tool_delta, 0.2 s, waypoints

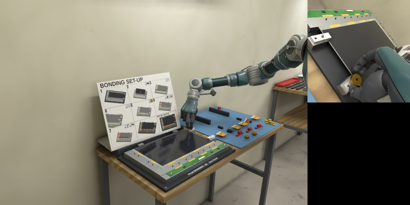R 198 508 1218, -3 100 -6, -38 -7 -92, 30, tips 16 25 124, 23 69 125, 6 70 125, -10 40 65, -21 39 59. Base. Camera 565, 0 30 95, 100 -1 0

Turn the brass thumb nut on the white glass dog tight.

R500499501505502483507t499496501i500502500m500502501r500500501l501500500 B500500500
